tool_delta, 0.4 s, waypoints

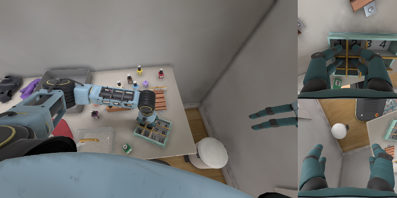R 389 349 115, 0 100 0, -97 0 23, 112, tips 19 -66 131, 19 66 131, -19 66 131, -19 -66 131. L -19 602 231, -2 100 2, 93 2 -36, 22, tips 19 19 131, 19 -19 131, -19 -19 130, -19 19 131. Base. Camera 644, -2 85 53, 100 2 0

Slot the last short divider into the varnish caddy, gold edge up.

R500500500500500500500t500500500i500500500m500500500r500500500 L505498473500500520499t500500500i500500500m500500501r500500500 B500500500
